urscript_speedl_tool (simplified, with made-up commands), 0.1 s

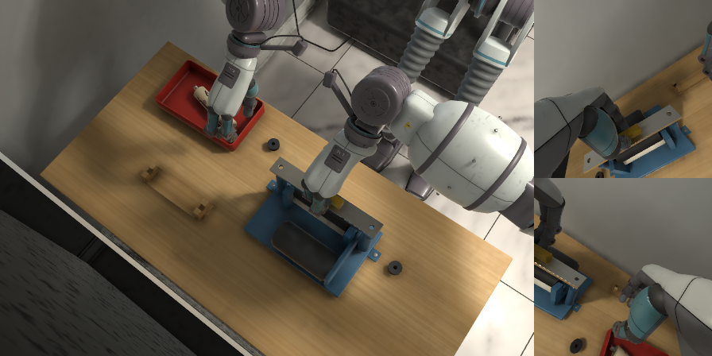R -125 970 535, 0 100 0, -61 -1 -79, 41, tips 21 27 153, 30 89 155, 6 89 154. L 48 967 372, 0 100 0, 61 0 80, 9, tips 21 -41 152, 28 -71 154, 6 -71 154. Base. Camera 1142, -6 92 38, 100 7 0

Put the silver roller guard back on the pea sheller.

right: speedl(in_tool([0.000, 0.000, 0.000, 0.00, 0.00, 0.00]), a=5)
right: rq_move(167)
right: set_thumb([0.000, 0.000, 0.000])
right: set_index([0.000, 0.000, 0.000])
right: set_middle([0.000, 0.000, 0.000])
left: speedl(in_tool([0.004, -0.006, 0.038, -0.03, 0.06, 0.00]), a=5)
left: rq_move(255)
left: set_thumb([0.000, 0.000, 0.000])
left: set_index([0.000, 0.000, 0.000])
left: set_middle([0.000, 0.000, 0.000])
set_base([0.000, 0.000, 0.00])
